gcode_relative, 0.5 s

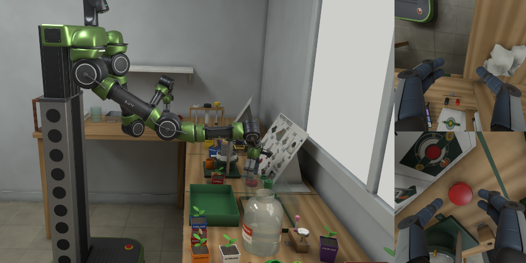R 774 -163 849, 0 0 -100, -49 -87 0, 66, tips 0 -42 145, 12 41 147, -12 41 147. L 333 545 944, 0 0 -100, -4 100 0, 60, tips 0 39 145, 12 -38 147, -12 -38 146. Base. Camera 490 -1621 1451, 2 96 -27, 100 -1 3

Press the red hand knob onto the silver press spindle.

T1 G91 G1 X-0.1 Y0.1 Z-21.9 A-0.2 B-0.1 C-0.2 S48.0
T1 M100 (thumb) 0.0 6.7 0.0
T1 M100 (index) 0.0 -6.2 0.0
T1 M100 (middle) 0.0 -6.4 0.0
T2 G91 G1 X0.0 Y0.0 Z0.0 A0.0 B0.0 C0.0 S60.5
